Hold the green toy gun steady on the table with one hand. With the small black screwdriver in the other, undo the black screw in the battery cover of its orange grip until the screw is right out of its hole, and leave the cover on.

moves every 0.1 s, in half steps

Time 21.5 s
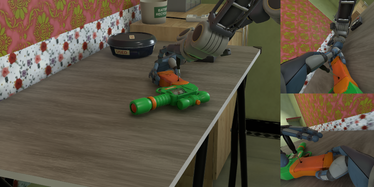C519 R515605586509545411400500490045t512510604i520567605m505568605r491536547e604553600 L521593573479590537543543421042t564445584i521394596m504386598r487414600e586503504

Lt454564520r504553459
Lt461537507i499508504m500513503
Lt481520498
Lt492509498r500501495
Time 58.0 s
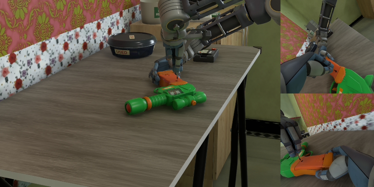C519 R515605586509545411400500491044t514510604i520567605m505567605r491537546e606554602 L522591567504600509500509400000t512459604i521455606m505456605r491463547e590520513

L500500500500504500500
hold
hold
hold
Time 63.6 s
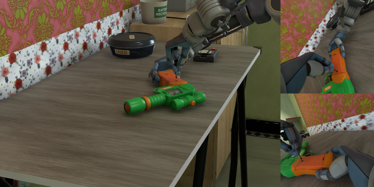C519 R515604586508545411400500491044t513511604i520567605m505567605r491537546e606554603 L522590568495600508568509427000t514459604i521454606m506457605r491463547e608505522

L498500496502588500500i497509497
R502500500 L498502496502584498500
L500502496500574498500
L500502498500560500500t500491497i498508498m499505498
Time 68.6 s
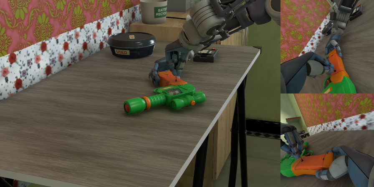C519 R515605586509545411400500491044t513511604i520567605m505567605r491537546e606555602 L522593568494599513560514421000t512460605i520456606m505458605r491463547e601506512

L508542497496446496500
L508544497496448494500
R502496500 L508544497496448494500
L508546497496448494500
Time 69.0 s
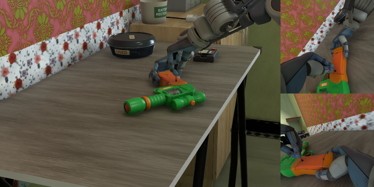C519 R515605586509545411400500491044t513511604i520567605m505567605r491537546e606555602 L523593569490599510588513454000t512460605i520456606m505458605r491463547e611504524

L508546497496450496500e567564626
L508546497496450496500e567586624
L506544498496448494500e562608616
L506544498496446494500
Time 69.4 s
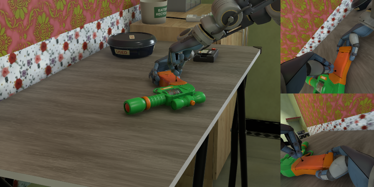C519 R515605586509545411400500491044t513511604i520567605m504567605r491537546e606555602 L522593569488599506599513490000t513461605i520456606m505459605r491463547e627518549

L508544497496446494500
L508542497496458496500
L508542495496478496500
hold
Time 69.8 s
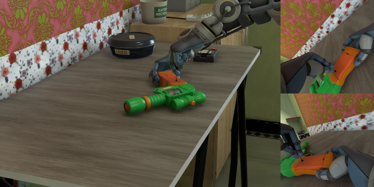C519 R515605586509545411400500491044t513511604i520567605m505567605r491537546e606555602 L523593570486599502598513518000t512461605i520456606m505459605r491463547e634535560

hold
L504528494
L502516496
L500506498
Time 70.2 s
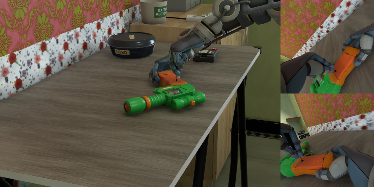C519 R515605586508545411400500491044t513511604i520567605m505567605r491537546e606555602 L523593570487599501598512518000t512461605i520456606m505458605r491463547e633535560

L500496498
L502492498
L502488498500504500500t501488496i498506498m500505498
L502488498500524500500t501490497m500504498
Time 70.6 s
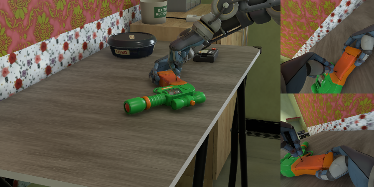C519 R515605586509545411400500491044t513511604i520567605m505567605r491537546e606554602 L522592570489599500598511517000t512461605i520456606m505458605r491463547e633534559

L502492496500544500500
L502496494502554500500
L502500496502556500500e439400406
L502498496500558500500t501489496
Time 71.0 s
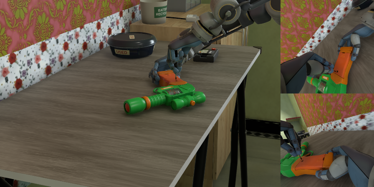C519 R515604586508545411400500491044t513511604i520567605m505567605r491537546e606554603 L522591569490599505598511481000t512461605i521455606m505458606r491463547e624513544

L502498496498558500500t501488496i498508497m499506497
L502496498500558500500t502487495m499506496
L502496500500560500500i498509496e431484409
L500496498500566500500m500506496
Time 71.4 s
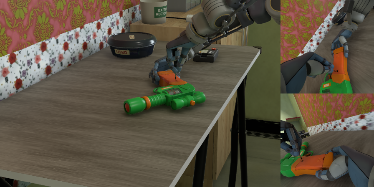C519 R515604586508545411400500491044t513511604i520567605m505567605r491537546e606554603 L522591568493599508580511441000t513460605i521457606m504458605r491463547e609504521

L500498498502578500500i497507497
L498500496502586500500i497506498
L498502496500584498500m500506497
L500502498500574498500e449564492
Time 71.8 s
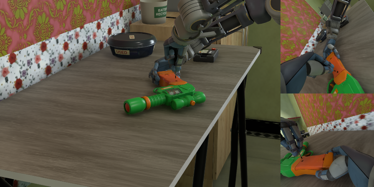C519 R515605586508545411400500491044t513511604i520567605m505567605r491537546e606554603 L522590568499599511532511406000t513460604i521456606m505458605r491463547e595511510

L502502498500558500500t501489496m500505497
L502500498500540500500t501491497i498506498m500505498
L500500498500524498500
L500500498500512498500
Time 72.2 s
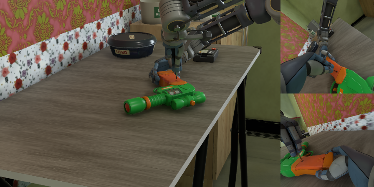C519 R515604586509545411400500491044t513511604i520567605m505567605r491537546e606554603 L521591568503599511500511401000t512460605i521456606m505457606r491463547e589520510

hold
hold
hold
L502504502502500500500
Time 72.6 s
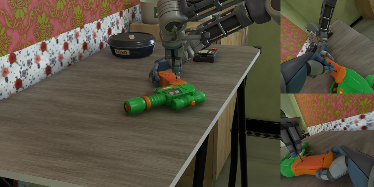C519 R515605586509545411400500491044t513511604i520567605m505567605r491537546e606554603 L521591568503599511498511401000t513460605i521456606m505457606r491463547e588521510

L502508502502500498500
L502508500
L502504500
L502504498
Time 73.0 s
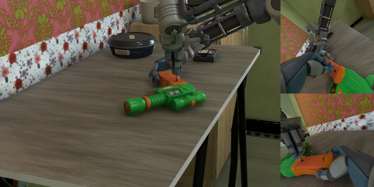C519 R515605586508545411400500491044t512511604i520567605m505567605r491537546e606554603 L521593568505599512498512401000t513461605i521456606m505457606r491463547e587523510

L502506498
Lt502490497m499506497
Lt503488496i498507497m499506496
Lt503487495m499507496
hold
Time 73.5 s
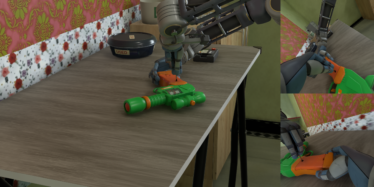C519 R515605586508545411400500491044t512511604i520567605m505567605r491537546e606554603 L521593568504599512498512401000t513460605i521457606m504458605r491463547e587523510

L502506498t503487495
L502510498t501487495
L504516496
L504526496
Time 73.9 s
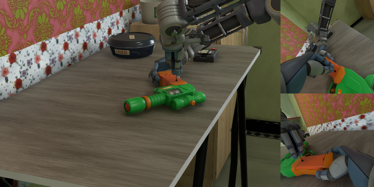C519 R515605586508545411400500491044t512511604i520567605m505567605r491537546e606554602 L522593568504599512498512401000t513460604i521457605m504458605r491463547e587523510

L504534494500496500500
L506538494498478498500m500505498
L508542495498458498500
L508542495496450498500
